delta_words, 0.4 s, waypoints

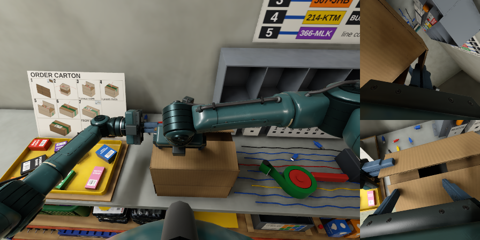R 0 432 334, 1 91 42, 100 0 -4, 110. L -57 434 412, 100 0 -4, 2 -86 52, 3. Base. Head 0 44. Camera 656, 0 70 72, 100 0 0

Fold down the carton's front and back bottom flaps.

R up 14 near 21 tipaway 0 L up 11 away 8 tipnear 15 cw 1 tipleft 1 close 3 B500500500
